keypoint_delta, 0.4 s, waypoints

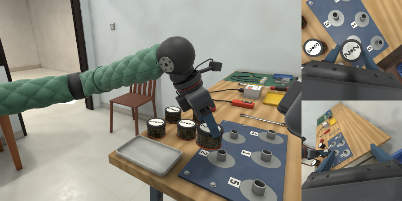R 188 95 118, 64 49 59, 58 19 -79, 110. L 153 235 447, 46 89 5, 11 0 -99, 69. Camera 340, -1 34 94, 100 2 0

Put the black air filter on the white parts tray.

R500500500499500500499499500 L359505524497501508500501489
